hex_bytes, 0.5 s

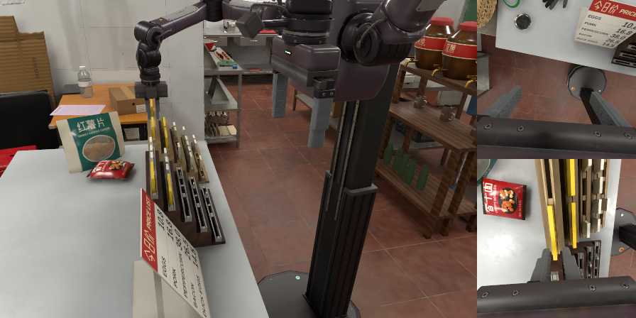R -294 458 1216, 0 100 0, 97 0 23, 19. L 94 196 505, 0 100 0, -34 0 94, 110. Base. Camera 743, 2 46 89, 100 -3 0

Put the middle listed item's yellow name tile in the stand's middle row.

9147C7886800800800D41800800800800800800000800800800
